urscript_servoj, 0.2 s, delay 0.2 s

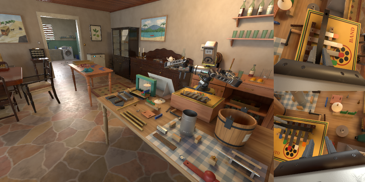R joints 101 58 -70 127 -96 92 57, 423 -184 320, 54 11 -84, 21 -98 0, 37. L joints 88 20 -69 71 -76 89 -48, 509 10 263, -9 -49 -87, -98 19 0, 20. Torso joints 383. Base. Camera 1853 238 729, -74 -55 -39, -60 80 2
servoj([1.7564, 1.0044, -1.2288, 2.2238, -1.6830, 1.5989, 1.0034]) # right
rq_move(169) # right
servoj([1.5378, 0.3506, -1.1983, 1.2478, -1.3253, 1.5602, -0.8340]) # left
rq_move(210) # left
set_torso([0.383])
set_base([0.000, 0.000, 0.0000])

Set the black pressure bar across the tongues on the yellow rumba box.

servoj([1.7562, 1.0054, -1.2286, 2.2256, -1.6832, 1.5988, 1.0043]) # right
servoj([1.4672, 0.3731, -1.2225, 1.2888, -1.3610, 1.4984, -0.8503]) # left
rq_move(255) # left
